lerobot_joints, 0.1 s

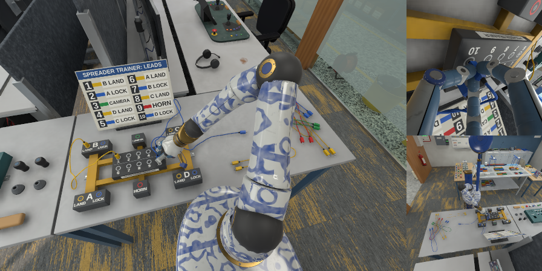R joints 29 50 47 127 52 6 -129, 434 227 877, 11 62 -77, 14 76 63, 5, tips 0 -6 144, 11 6 146, -12 5 146. Torso joints 569. Base. Camera 10 134 1584, 57 -13 -81, -23 -97 0
{"j1.pos": 29.0, "j2.pos": 50.3, "j3.pos": 46.6, "j4.pos": 127.4, "j5.pos": 51.7, "j6.pos": 5.6, "j7.pos": -128.8, "grip.pos": 3, "thumb_x.pos": 0.0, "thumb_y.pos": -5.9, "thumb_z.pos": 144.1, "index_x.pos": 11.2, "index_y.pos": 5.5, "index_z.pos": 146.1, "middle_x.pos": -11.7, "middle_y.pos": 5.4, "middle_z.pos": 146.0, "t1.pos": 569.4, "forward.pos": 0.0, "left.pos": 0.0, "turn_left.pos": 0.0}

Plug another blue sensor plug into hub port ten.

{"j1.pos": 28.9, "j2.pos": 51.5, "j3.pos": 46.5, "j4.pos": 127.1, "j5.pos": 51.4, "j6.pos": 4.6, "j7.pos": -129.2, "grip.pos": 6, "thumb_x.pos": 0.0, "thumb_y.pos": 0.8, "thumb_z.pos": 141.1, "index_x.pos": -17.9, "index_y.pos": -4.5, "index_z.pos": 125.1, "middle_x.pos": 18.3, "middle_y.pos": -4.7, "middle_z.pos": 125.0, "t1.pos": 569.1, "forward.pos": -0.1, "left.pos": 0.2, "turn_left.pos": 0.0}
